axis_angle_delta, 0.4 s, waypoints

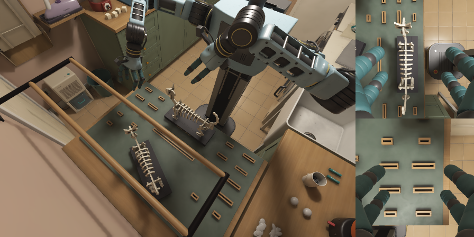R 507 -311 1079, 43 0 -91, 0 -100 0, 70, tips 19 -43 131, 19 43 131, -19 43 131, -19 -43 131. L 396 -17 1255, -1 -48 -87, -100 1 1, 73, tips 19 45 131, 19 -44 131, -19 -45 131, -19 45 131. Base. Camera 778 194 1661, -39 -30 -87, -63 78 1

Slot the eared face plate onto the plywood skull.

done
